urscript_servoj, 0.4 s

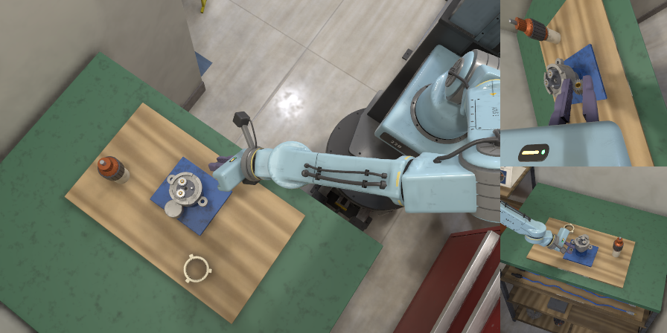R joints -12 46 -57 114 -55 -4 -35, 521 -353 131, 27 -71 -65, -87 11 -48, 16. Torso joints 517. Base. Camera 660 -175 975, -19 -14 -97, -59 81 0
servoj([-0.2041, 0.8075, -0.9958, 1.9821, -0.9631, -0.0776, -0.6120])
rq_move(197)
set_torso([0.517])
set_base([0.000, 0.000, 0.0000])

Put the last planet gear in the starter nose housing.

servoj([-0.3359, 1.0501, -1.2836, 1.9958, -0.7009, -0.3942, -0.7721])
rq_move(254)
